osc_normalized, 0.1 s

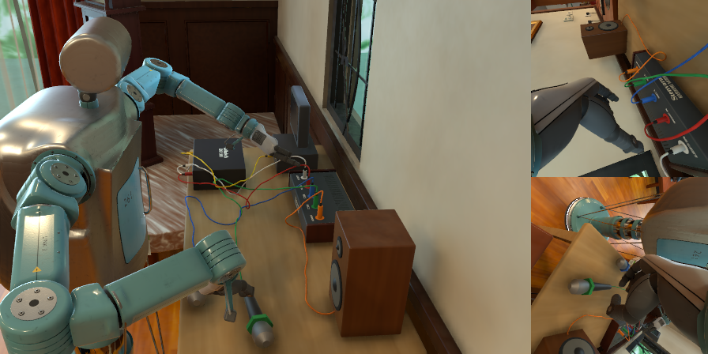R 405 -245 178, 56 47 -68, -82 44 -37, 10, tips 17 29 107, 18 65 107, 7 43 74. L 521 406 175, 77 28 -57, -39 92 -7, 64, tips 17 8 124, 15 -100 125, 6 -43 74. Base. Camera 462 -1061 862, -1 89 -46, 100 1 1

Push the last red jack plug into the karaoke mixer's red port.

[0.000, 0.000, 0.000, 0.000, 0.000, 0.000, 0.79, 0.000, 0.000, 0.000, 0.000, 0.000, 0.000, 0.000, 0.000, 0.000, -0.059, -0.024, 0.032, -0.021, 0.059, -0.003, -0.46, 0.000, 0.000, 0.000, 0.000, 0.000, 0.000, 0.000, 0.000, 0.000, 0.000, 0.000, 0.000]
